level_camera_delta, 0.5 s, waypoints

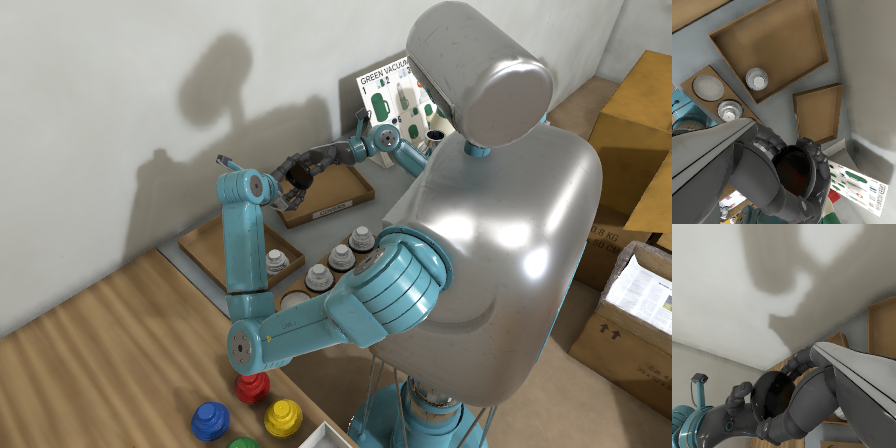R -87 658 846, -57 -5 -82, -76 42 50, 69, tips 15 5 124, 22 89 125, 4 89 125. L -96 659 833, 51 2 86, 1 -100 1, 78, tips 15 -1 124, 21 -94 126, 4 -94 125. Base. Camera 1796, -1 70 72, 100 1 0

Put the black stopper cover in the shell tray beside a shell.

R500500500500500500485t501517500i499489500m500494500 L500500500500500500476t500479500i499513501m500510500 B500500500
